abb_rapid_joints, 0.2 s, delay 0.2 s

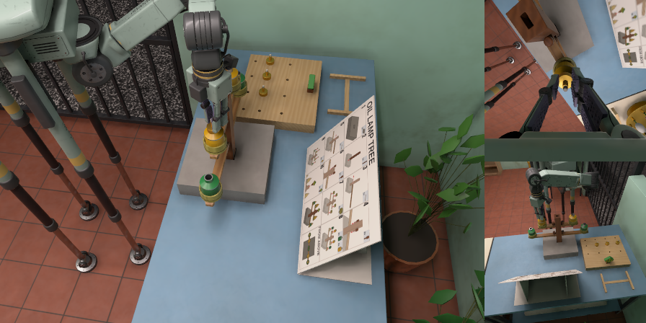R joints -10 117 70 96 60 104 -136, 540 -324 331, -1 0 -100, 65 -76 -1, 22. Torso joints 617. Base. Camera 518 -952 1033, 8 57 -82, 98 -18 -4
MoveAbsJ [-10.0,116.7,70.0,96.3,59.5,104.5,-135.9], vmax, fine, tool0;
g_MoveTo 21.8;
Set_torso [617.3];
Set_base [0.0,0.0,0.0];

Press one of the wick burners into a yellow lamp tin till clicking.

MoveAbsJ [-9.6,117.8,69.3,94.6,58.7,105.7,-135.4], vmax, fine, tool0;
Set_base [0.1,-0.1,0.0];
